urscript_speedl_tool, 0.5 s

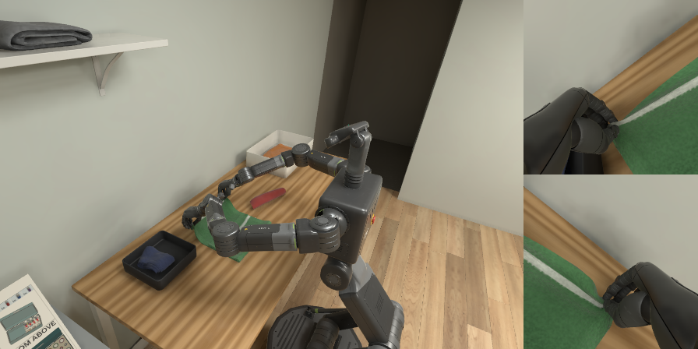R -159 969 1389, -10 99 6, -88 -12 47, 0, tips 16 49 121, 21 60 126, 3 55 124, -13 51 122, -28 53 110. L -283 969 1157, -11 99 6, 88 12 -46, 0, tips 18 -47 121, 20 -62 126, 4 -54 123, -13 -52 122, -28 -53 109. Base. Camera 1052, 2 50 86, 100 -5 0

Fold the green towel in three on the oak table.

speedl(in_tool([0.004, -0.108, -0.090, -0.29, 0.00, 0.02]), a=5) # right
rq_move(255) # right
set_thumb([0.000, 0.000, 0.000]) # right
set_index([0.000, 0.000, 0.000]) # right
set_middle([0.000, 0.000, 0.000]) # right
set_ring([0.000, 0.000, 0.000]) # right
set_little([0.000, 0.000, 0.000]) # right
speedl(in_tool([-0.002, 0.102, -0.089, 0.30, 0.01, 0.02]), a=5) # left
rq_move(255) # left
set_thumb([0.000, 0.000, 0.000]) # left
set_index([0.000, 0.000, 0.000]) # left
set_middle([0.000, 0.000, 0.000]) # left
set_ring([0.000, 0.000, 0.000]) # left
set_little([0.000, 0.000, 0.000]) # left
set_base([0.000, 0.000, 0.000])
